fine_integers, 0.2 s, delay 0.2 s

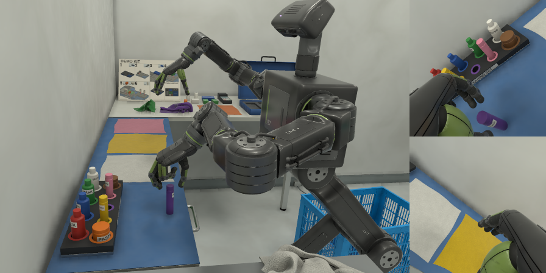R 383 -379 1059, 0 0 -100, 100 0 0, 96, tips 15 -12 123, 21 106 124, 4 106 125, -13 107 122, -28 104 102. L 424 90 896, 1 0 -100, -100 0 -1, 43, tips 15 -17 125, 24 -76 125, 7 -76 125, -10 -40 66, -21 -39 60. Base. Camera 491 934 1321, -17 -93 -32, -98 17 5
38321,-37890,105898,-22187,-22201,9,9600,1496,-1204,12306,2112,10564,12424,395,10632,12532,-1254,10668,12163,-2815,10436,10223,42444,8952,89586,-22166,22152,-33,4346,1505,-1725,12476,2411,-7568,12543,654,-7574,12499,-985,-4039,6619,-2146,-3926,5962,0,0,0

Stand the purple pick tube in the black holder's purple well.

38322,-37913,105899,-22183,-22199,2,9600,1492,-1200,12307,2113,10562,12425,393,10631,12533,-1256,10666,12164,-2816,10434,10224,42473,8930,87728,-22168,22160,-43,4403,1515,-1703,12476,2408,-7574,12541,657,-7581,12495,-991,-4004,6573,-2078,-3910,5913,-16,1,0
